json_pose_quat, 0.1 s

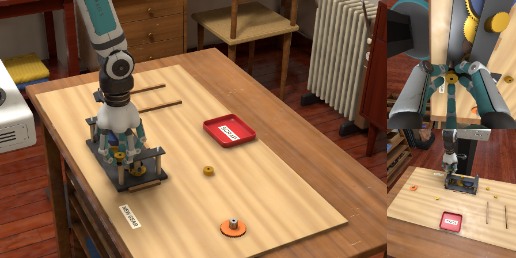R 375 -22 867, -1 0 -100, 68 -73 0, 34, tips 0 -25 146, 24 -7 147, 15 20 146, -15 20 147, -23 -7 146. Base. Camera -70 -1248 1748, 39 75 -53, 89 -46 1
{"arm": {"position": [0.375, -0.022, 0.867], "rotation": [0.000, -0.930, -0.368, 0.004], "gripper": 0.034, "thumb": [0.000, -0.025, 0.146], "index": [0.024, -0.007, 0.147], "middle": [0.015, 0.020, 0.146], "ring": [-0.015, 0.020, 0.147], "little": [-0.023, -0.007, 0.146]}, "base": [0.000, 0.000, 0.000]}

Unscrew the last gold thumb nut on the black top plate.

{"arm": {"position": [0.375, -0.022, 0.868], "rotation": [0.000, -0.990, -0.140, 0.003], "gripper": 0.035, "middle": [0.016, 0.021, 0.146], "little": [-0.023, -0.007, 0.147]}}
